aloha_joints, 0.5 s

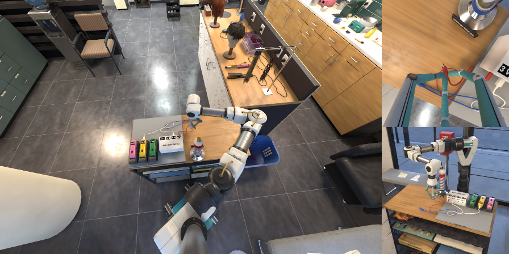R joints 80 82 -83 121 86 -87 -14, 447 -439 75, -2 0 -100, 60 80 -1, 4, tips 0 -7 197, 12 7 199, -4 0 198. Torso joints 369. Base. Head -42 60. Camera 49 -57 1027, 37 -33 -87, -67 -74 0
[1.394, 1.432, -1.455, 2.111, 1.506, -1.524, -0.247, 0.02, 0.000, -0.007, 0.197, 0.012, 0.007, 0.199, -0.004, 0.000, 0.198, 0.369, 0.000, 0.000, 0.000, -0.734, 1.048]

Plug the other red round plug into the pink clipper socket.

[1.445, 1.065, -1.458, 1.940, 1.504, -1.584, 0.176, 0.04, 0.000, 0.004, 0.193, -0.008, -0.005, 0.191, 0.014, -0.009, 0.190, 0.369, 0.000, 0.000, 0.000, -0.733, 1.048]
